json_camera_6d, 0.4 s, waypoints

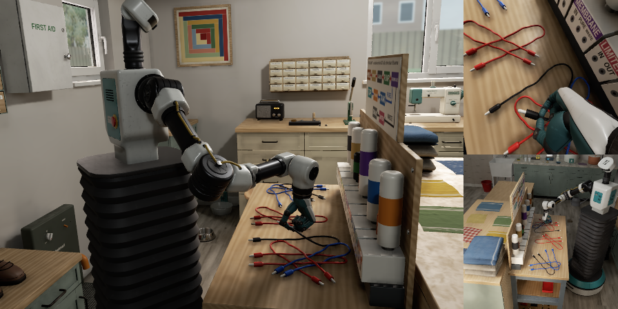R 177 244 1247, -57 82 11, 73 44 53, 0, tips 18 36 105, 19 52 108, 7 45 62, -10 43 56, -22 42 51. Base. Camera 593, -4 -97 -22
{"arm": {"position": [0.177, 0.244, 1.247], "rotation": [-0.381, -0.377, 0.844, 0.730, 0.437, 0.525], "gripper": 0.000, "thumb": [0.018, 0.036, 0.105], "index": [0.019, 0.052, 0.108], "middle": [0.007, 0.045, 0.062], "ring": [-0.010, 0.043, 0.056], "little": [-0.022, 0.042, 0.051]}, "base": [0.000, 0.000, 0.000]}

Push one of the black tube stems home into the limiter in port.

{"arm": {"position": [0.201, 0.242, 1.253], "rotation": [0.009, -0.264, 0.964, 0.829, 0.541, 0.141], "gripper": 0.000, "thumb": [0.019, 0.048, 0.099], "index": [0.022, 0.038, 0.098], "middle": [0.007, 0.045, 0.062], "ring": [-0.010, 0.044, 0.056], "little": [-0.021, 0.041, 0.051]}, "base": [0.000, 0.000, 0.000]}
